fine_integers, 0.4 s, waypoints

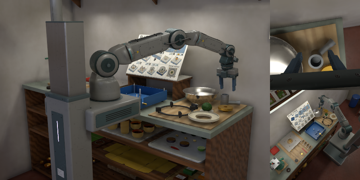R 756 -289 115, 20 -1 -98, -5 -100 0, 64. Base. Camera -862 -1009 508, 73 65 -23, 66 -75 0
75647,-28876,11495,31231,-707,3128,6439,0,0,0

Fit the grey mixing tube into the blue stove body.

72703,-28556,11685,31168,-1257,3144,5339,7,1,-3
